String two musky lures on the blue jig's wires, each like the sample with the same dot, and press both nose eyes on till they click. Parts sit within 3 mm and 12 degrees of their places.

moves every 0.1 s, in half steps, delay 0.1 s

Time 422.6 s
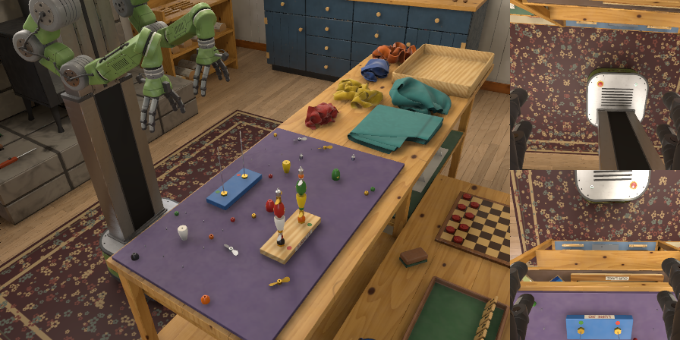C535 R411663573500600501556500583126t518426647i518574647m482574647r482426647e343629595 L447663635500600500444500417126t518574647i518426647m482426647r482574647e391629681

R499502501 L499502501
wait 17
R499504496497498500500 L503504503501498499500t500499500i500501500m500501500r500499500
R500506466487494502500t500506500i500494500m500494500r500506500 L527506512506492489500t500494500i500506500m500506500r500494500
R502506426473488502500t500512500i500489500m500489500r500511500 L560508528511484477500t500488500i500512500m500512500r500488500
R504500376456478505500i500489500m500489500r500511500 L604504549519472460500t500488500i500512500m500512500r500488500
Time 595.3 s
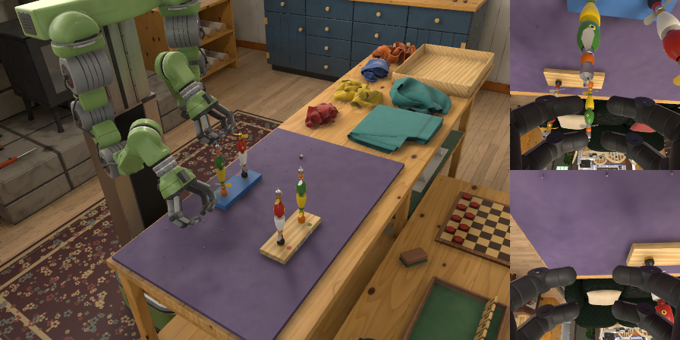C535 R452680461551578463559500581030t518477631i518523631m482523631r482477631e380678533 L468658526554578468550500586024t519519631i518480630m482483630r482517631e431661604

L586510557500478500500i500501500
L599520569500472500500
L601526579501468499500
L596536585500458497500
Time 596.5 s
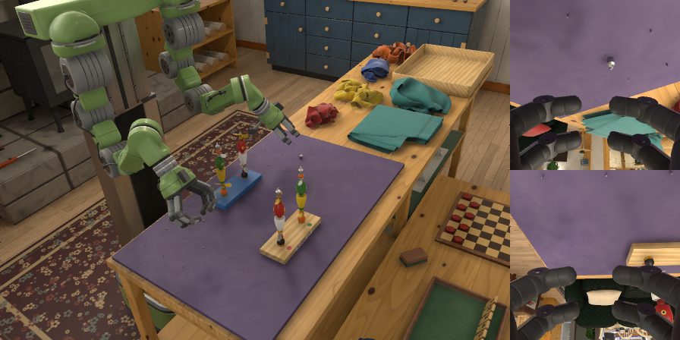C535 R453680461551578463559500581030t518477631i518523631m482523631r482477631e380678533 L521691573559578519471499596023t519519631i518480630m482480630r482520631e437671615

L556590546500480497500
L543570536500486497500
L528546523499490499500
L513524512
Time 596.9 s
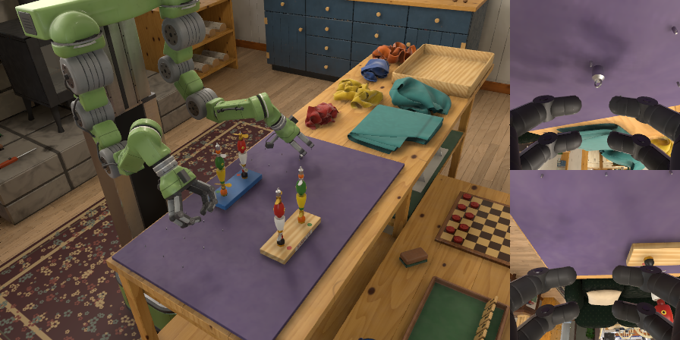C535 R453680461551578463559500581030t518477631i518523631m482523631r482477631e380678533 L531706581557578525460500591023t519519631i518480630m482480630r482520631e438675615

hold
L499502501501500499500
hold
hold
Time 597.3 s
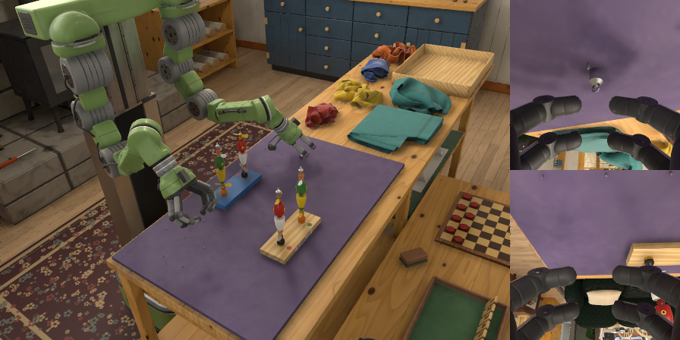C535 R453680462551578463559500581030t518477631i518523631m482523631r482477631e380678533 L531706581558577526460500591023t519519631i518480630m482480630r482520631e439675615

L497516500
L496530502t500497500i500503500m500503500r500497500
L497536503t500495500i500505500m500505500r500495500
L499532501t500495500r500495500
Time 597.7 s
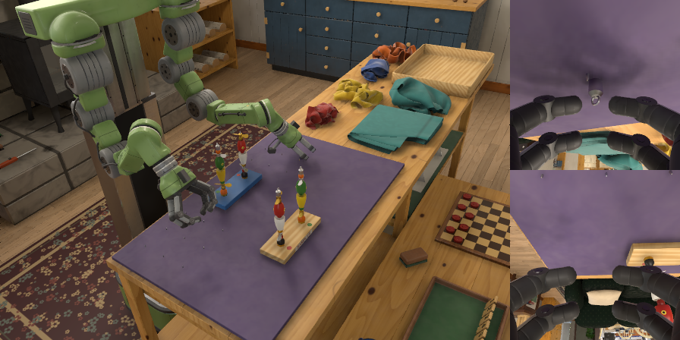C535 R453680461551578463559500581030t518477631i518523631m482523631r482477631e380678533 L531712581558577526459500591017t519516631i518483631m482483630r482517631e438676616

L499520501t500496500i500505500m500505500r500495500
Lt500497500i500505500m500505500r500495500
L499506501i500505500m500505500r500495500
Lt500502500i500501500m500505500r500495500
